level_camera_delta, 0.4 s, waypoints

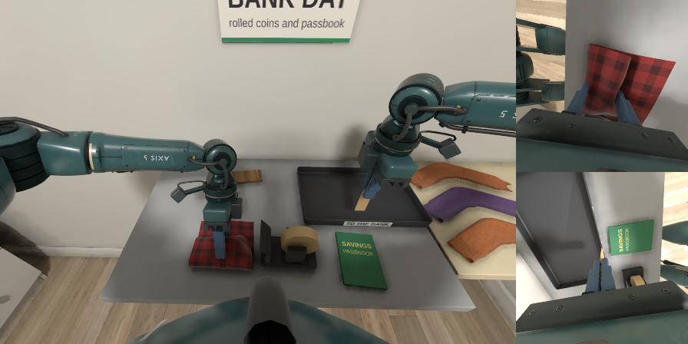R 238 354 312, 1 100 0, -4 0 -100, 1. L -80 463 247, -1 91 -40, 5 40 91, 47. Base. Camera 1271, 0 69 73, 100 0 0

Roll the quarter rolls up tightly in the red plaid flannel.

R500500500500500500499 L502502525482500501487 B500500500
